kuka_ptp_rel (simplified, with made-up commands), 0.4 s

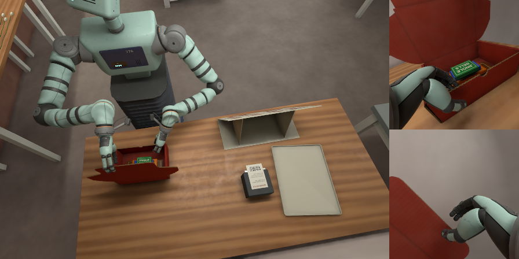R joints 77 35 -53 106 48 -109 107, 596 -36 330, 54 -1 -84, 84 -1 54, 31, tips 13 18 104, 18 61 105, 3 61 105. L joints 29 42 -45 119 43 -66 89, 433 65 68, -2 -50 -86, -100 9 -3, 30, tips 12 -18 105, 18 -61 105, 3 -60 106. Torso joints 259. Base. Camera 838 263 1053, -43 2 -90, 12 99 -4

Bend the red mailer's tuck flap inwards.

R: PTP_REL {A1 -1.81, A2 -0.30, A3 -2.04, A4 -0.55, A5 -3.34, A6 2.31, A7 0.62}
R: GRIP(9.1)
R: SET_thumb({thumb_x -0.1, thumb_y 9.7, thumb_z -0.4})
R: SET_index({index_x 0.0, index_y -9.7, index_z -0.4})
R: SET_middle({middle_x 0.0, middle_y -10.2, middle_z -0.4})
L: PTP_REL {A1 -0.72, A2 -0.49, A3 -0.56, A4 -1.64, A5 -1.44, A6 2.08, A7 -1.12}
L: GRIP(12.5)
L: SET_thumb({thumb_x 0.4, thumb_y -11.6, thumb_z -1.4})
L: SET_index({index_x 0.0, index_y 8.2, index_z 0.0})
L: SET_middle({middle_x 0.0, middle_y 7.8, middle_z -0.8})
